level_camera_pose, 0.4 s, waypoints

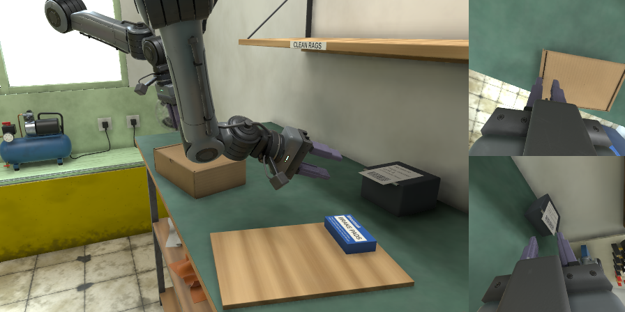R 196 267 715, 92 35 20, 39 -89 -22, 40. L -159 244 1002, 17 98 12, 57 0 -82, 20. Base. Camera 378, 0 32 95, 100 1 0
R549567429592535520539411478040 L460561500517598512557500418020 B500500500

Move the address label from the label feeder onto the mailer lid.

R560568425588530536528405511040
